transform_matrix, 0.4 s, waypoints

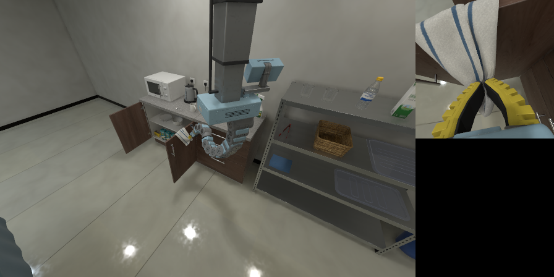R -101 600 774, -38 46 -80, 77 63 0, 1. Base. Camera -366 -716 1816, 27 74 -62, 94 -34 0
matrix: -0.505 0.774 -0.382 -0.101 0.621 0.633 0.463 0.600 0.600 -0.004 -0.800 0.774; gripper: 0.001
base: 0.000 0.000 0.000

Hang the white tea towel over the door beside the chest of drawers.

matrix: -0.525 0.766 -0.371 -0.120 0.623 0.643 0.445 0.625 0.579 0.003 -0.815 0.713; gripper: 0.003
